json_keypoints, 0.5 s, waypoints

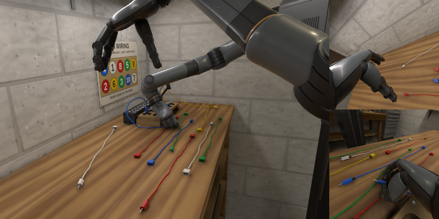R 449 -354 859, -42 -17 -89, -19 98 -9, 2, tips 17 32 107, 25 56 108, 6 44 71, -13 41 63. L 585 153 1190, 0 0 -100, -100 0 0, 96, tips 17 13 122, 29 -106 123, 6 -107 125, -18 -107 121. Base. Camera 530 670 1226, -3 -96 -27, -100 4 -2
{"right": {"points": [499.6, -333.7, 965.6, 451.2, -364.2, 859.5, 447.1, -343.0, 857.5], "thumb": [17.4, 31.8, 106.8], "index": [24.8, 56.4, 108.5], "middle": [5.6, 43.6, 71.0], "ring": [-13.3, 41.2, 63.4]}, "left": {"points": [585.3, 152.8, 1309.6, 527.4, 152.7, 1189.6, 643.4, 152.7, 1189.6], "thumb": [16.9, 12.6, 122.0], "index": [29.1, -106.0, 123.5], "middle": [5.6, -106.9, 124.6], "ring": [-18.0, -107.0, 121.0]}, "base": [0.0, 0.0, 0.000]}

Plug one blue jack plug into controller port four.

{"right": {"points": [505.7, -340.9, 997.9, 456.3, -371.2, 892.4, 452.4, -351.2, 890.4], "thumb": [17.9, 37.3, 105.9], "index": [24.7, 51.8, 106.5], "middle": [5.6, 43.7, 69.5], "ring": [-13.1, 41.2, 63.1]}, "left": {"points": [586.8, 151.7, 1309.1, 528.8, 151.7, 1189.1, 644.8, 151.7, 1189.1]}}
